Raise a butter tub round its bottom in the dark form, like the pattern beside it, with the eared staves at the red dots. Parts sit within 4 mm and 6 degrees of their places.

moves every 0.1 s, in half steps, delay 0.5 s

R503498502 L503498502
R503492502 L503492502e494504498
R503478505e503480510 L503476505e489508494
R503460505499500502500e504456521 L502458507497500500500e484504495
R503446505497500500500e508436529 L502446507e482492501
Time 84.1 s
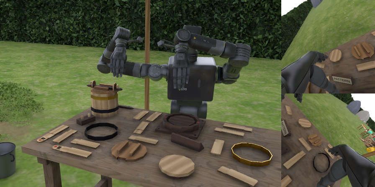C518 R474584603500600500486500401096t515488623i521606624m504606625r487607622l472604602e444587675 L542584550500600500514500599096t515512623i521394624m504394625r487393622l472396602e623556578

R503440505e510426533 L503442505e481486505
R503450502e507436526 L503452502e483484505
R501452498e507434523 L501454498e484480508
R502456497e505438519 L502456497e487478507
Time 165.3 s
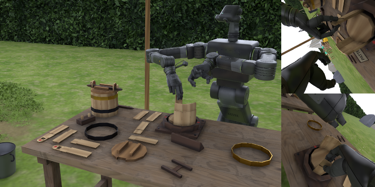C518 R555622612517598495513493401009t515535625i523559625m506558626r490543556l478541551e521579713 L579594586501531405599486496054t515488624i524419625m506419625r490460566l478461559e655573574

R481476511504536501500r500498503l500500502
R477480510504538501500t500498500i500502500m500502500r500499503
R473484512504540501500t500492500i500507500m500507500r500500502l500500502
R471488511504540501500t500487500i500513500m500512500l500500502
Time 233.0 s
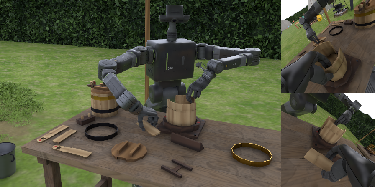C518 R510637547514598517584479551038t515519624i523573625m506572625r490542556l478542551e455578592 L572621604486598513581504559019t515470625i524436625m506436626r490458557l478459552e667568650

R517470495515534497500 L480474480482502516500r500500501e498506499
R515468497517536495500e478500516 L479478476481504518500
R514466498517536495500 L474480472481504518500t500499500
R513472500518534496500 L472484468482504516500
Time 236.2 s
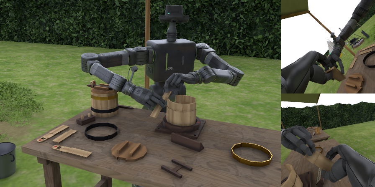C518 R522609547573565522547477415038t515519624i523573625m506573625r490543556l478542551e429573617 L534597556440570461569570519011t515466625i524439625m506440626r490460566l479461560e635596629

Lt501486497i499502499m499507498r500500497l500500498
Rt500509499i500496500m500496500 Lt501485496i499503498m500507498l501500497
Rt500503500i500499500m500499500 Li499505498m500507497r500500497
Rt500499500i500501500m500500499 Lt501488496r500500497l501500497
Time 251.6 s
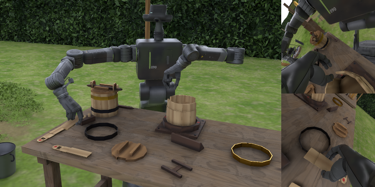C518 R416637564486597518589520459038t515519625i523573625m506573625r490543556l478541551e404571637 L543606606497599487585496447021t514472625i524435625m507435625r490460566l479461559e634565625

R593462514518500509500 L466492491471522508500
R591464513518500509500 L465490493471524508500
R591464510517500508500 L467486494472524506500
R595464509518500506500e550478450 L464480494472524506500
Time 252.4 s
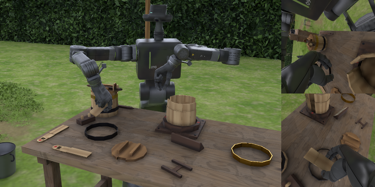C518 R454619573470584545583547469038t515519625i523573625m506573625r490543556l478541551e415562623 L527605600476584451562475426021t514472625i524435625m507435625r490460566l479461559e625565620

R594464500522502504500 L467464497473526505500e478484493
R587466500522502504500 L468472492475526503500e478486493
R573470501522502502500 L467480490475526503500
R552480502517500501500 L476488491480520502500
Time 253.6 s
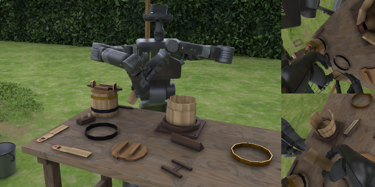C518 R496603575464561571578561487038t514520625i523573625m507573626r490543556l478541551e447556603 L509591595445555437531444423021t514472625i524435625m507435625r490460566l479461559e615561615

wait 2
L502498501
hold
L498500499
L488506486501500498500
L477514471502500497500t501496500i500503500m500503500
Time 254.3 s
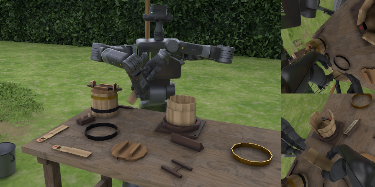C518 R496603575464561571578561487038t515520625i523573625m507573626r490543556l478541551e447556603 L509591595445555437531444423021t514472625i524435625m507435625r490460566l479461559e615561615

L475518470t501494500i500505500m500505500
L480516480t500494500i500505500m500505500
L492508491t500494500i500506500m500505500
L497502498t500495500i500506500m500505500
Lt500494500i500506500m500506500
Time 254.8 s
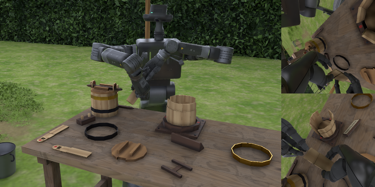C518 R496603575464561571578561487038t515520625i523573625m507573626r490543556l478541551e447556603 L507593591445556438531444423020t515471625i524436625m507436625r490460566l479461559e612562614

Lt500499500i499501500m500506500
Lt500495498i499503499m500502499
Lt501490496i499504498m499503497r500499498l500500498
Rt503511498m499494498 Lt501486495i499506498m499504497r500500497
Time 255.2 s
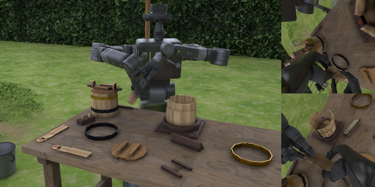C518 R496603575464561571578561487038t515520624i523573625m507573626r490543556l478541551e447556603 L504596588446557438530444423006t515464625i524443626m507442626r490460566l479461559e609564613

Rt502508499i500496500m499495499 Lr500500497l501500497
Rt500503500i500499500m500498500 Lr500500497
Rt499500500i500501500m501501500 Lr500500497l501499497
Rt499499500i500501500m501502500 Lt501489496r500500497
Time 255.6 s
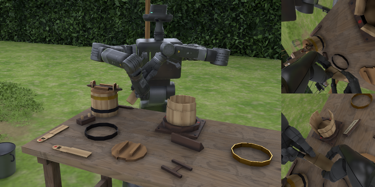C518 R496603575464561571578561487038t515520624i523573625m507573626r490543556l478541551e447556603 L504596588446556438530444423005t515464625i524444626m507444626r490460566l479461559e609564613

Rt500499500i500502500m500502500
Rt500498500i500503500m500502500 Lr500500497l500500498
Rt500495500i500506500m500506500r500499501l500499501
Rt500494500m500506500r501497503l501498503
Rt501496500r500498506l501498505 Lr500499498l500499498
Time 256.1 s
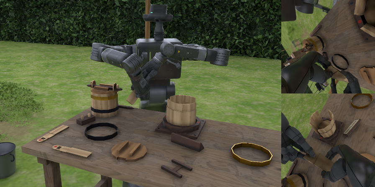C518 R496603575464561571578561487040t515518625i523574625m507574626r490543556l478541551e447556603 L504596588446556438531444423003t515463624i524444626m506444625r490460562l479461556e609564613

Rm499501500
Ri500501500r500500503
Rr500500502l500500502 Lr499499499l500499499
R503496500r500500502
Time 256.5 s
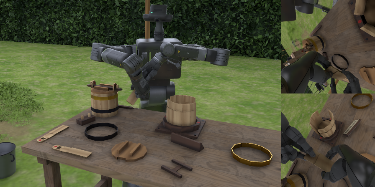C518 R496603575464561571578561487046t514516625i523578625m507577626r490542556l478541551e447556603 L504596588446556438531444423003t515463624i524444626m506444626r490460559l479460553e609564613

R511484486r500500502l500500502 L506496505503494502500
R515472471497502500500r500500502 L509496507506488502500r500498500
R506478467490512503500r500500502l500500502 L517498514509480505500
R485490470483524505500 L521496519513472505500
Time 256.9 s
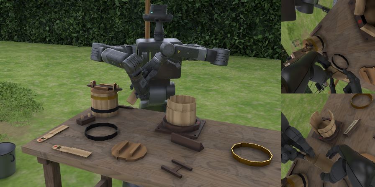C518 R496603575464561571578561487054t515512625i524581625m506581626r490540562l479539556e447556603 L504596588446557438530444423003t515463624i524444626m506444626r491459557l479459551e609564613

R468500472479530507500 L528490522518468506500e531482512
R461504475478530508500 L534480522518466506500e534480514
R458508472478530508500l501500500 L542476521518466504500e536484516
R454510471477532507500 L549470518518468504500e541482519
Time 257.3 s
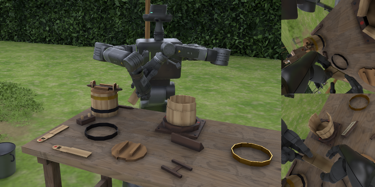C518 R498600570465562570578561485054t515512625i524581625m506581626r490540565l478539558e451556602 L505596589449558436535447423003t515463624i524445626m506444626r490457556l478458551e610564613

R449514470478530506500 L555468518518468504500e543476523
R445518470478530506500 L560466517519468505500
R441520469478530508500 L563466517520468503500
R438520469478532508500e461498523 L567464515520468503500
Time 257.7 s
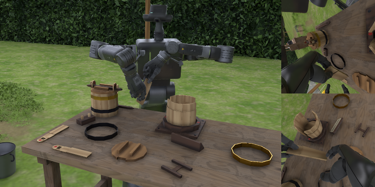C518 R490601563478571566568560458054t515512625i524581625m506581626r490540566l478539559e443553605 L512593593463564433557459429003t515463624i524445626m506444626r490457556l478458551e617560616

R435524467478530508500e465496526 L573466511520468500500
R432526467479530507500 L578470511520470500500
R429530464479530507500 L581474507522470502500
R429530464479530507500 L579478506522470502500e553492546
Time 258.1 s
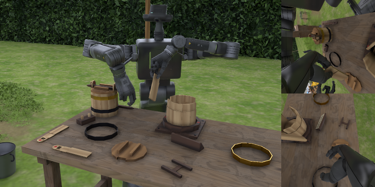C518 R481605557487579559556555438054t515512625i524581625m506581626r490540566l479539559e435553609 L523588596475571435572469438003t515463624i524445626m506444626r490457556l478458551e624557620

R428534466478530508500 L579486503522470502500
R426534465478532508500 L581494500523470503500
R426538465478532508500 L581506497526472503500
R427538463479532507500 L578512495526472503500
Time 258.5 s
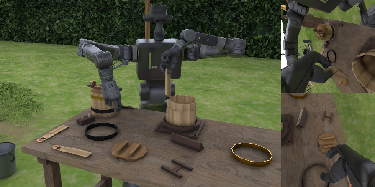C518 R465612547496588547535546418054t515512625i524581625m506581626r490540566l479539559e426554615 L541581599489581443586479454003t515463624i524445626m506444626r490457556l478458551e638554630

R429540464479530507500 L575522492525472504500
R429542464479532507500e492514504 L571532490525474504500e533520542
R433542465479532507500 L565542488526474505500
R436542468478532508500 L560550489526474505500
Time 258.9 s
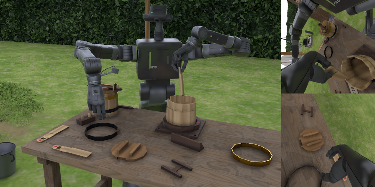C518 R452619540500593536516536408054t515512625i524581625m506581626r490540566l479539559e422556618 L555580599497589454594487468003t515463624i524445626m506444626r490457556l478458551e646555638

R444542471479530507500 L550560488527476508500
R450540473479530507500 L541564487525476510500
R456540478479532507500 L530564488525476510500
R464538482481530505500 L519558492524478511500
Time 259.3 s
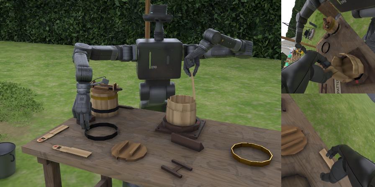C518 R437628531503598522493522403054t515512625i524581625m506581626r490540566l479539559e419560620 L571586598501596471599495485003t515463624i524445626m506444626r490457556l478458551e653559646

R480524490488518503500 L510536497514486508500
L503514500505496504500
hold
R500496503
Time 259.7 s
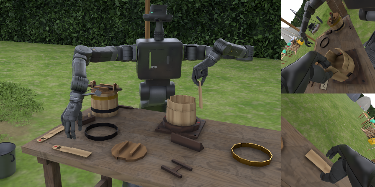C518 R424638524501600505467505406054t515512625i524581625m506581626r490540566l479539559e419565619 L581601596497600492600503505003t515463624i524445626m506444626r490457556l478458551e658568653

hold
hold
hold
L499496502t501490497i498507497m500506497
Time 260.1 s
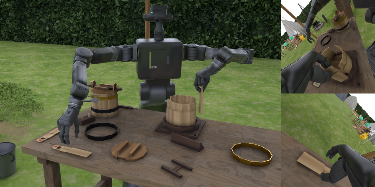C518 R422642522500600500460500408054t515512625i524581625m506581626r490540566l479539559e419567618 L582606595493600499599507511003t515463624i524445626m506444626r490457556l478458551e658570654

hold
hold
L500498503
hold
Lt502489497i499505498
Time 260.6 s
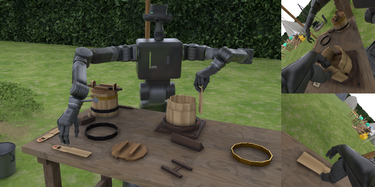C518 R422642522500600500460500408054t515512625i524581625m506581626r490540566l479539559e419567618 L582606595494600499599506511003t515463624i524445626m506444626r490457556l478458551e658570654

R500518503 L500504503500496503500
R500554503 L499516504499492507500
R500572503 L498524503498492509500
R502558501 L495522503e505504509
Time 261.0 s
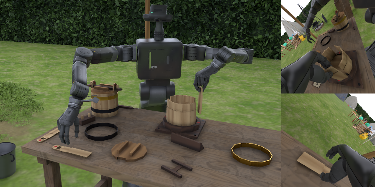C518 R422642522500600500460500408054t515512625i524581625m506581626r490540566l479539559e419567618 L581605595494600499599506511003t514463624i523445625m507444625r490457556l478458551e658570653

R502538501t500506499i500494500m500493499 L490518503500498503500
R499524502t500511499i500489500m500488499 L489514501
R499510502t500512500i500488500m500487500 L487512500
Rt500510500i500495500m500495500 L487514500
